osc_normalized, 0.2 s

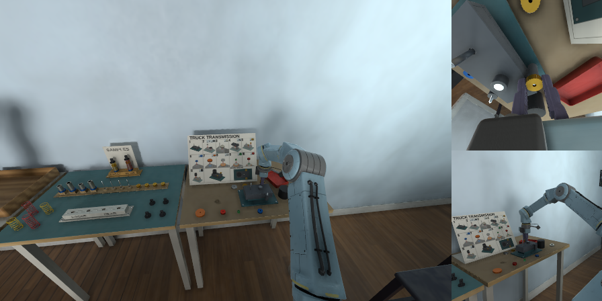R 695 -106 876, 0 -1 -100, 95 -30 0, 23. Camera 29 174 1488, 86 -10 -51, -11 -99 0

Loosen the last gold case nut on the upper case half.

[-0.005, -0.025, 0.000, 0.010, -0.002, 0.528, 1.00]
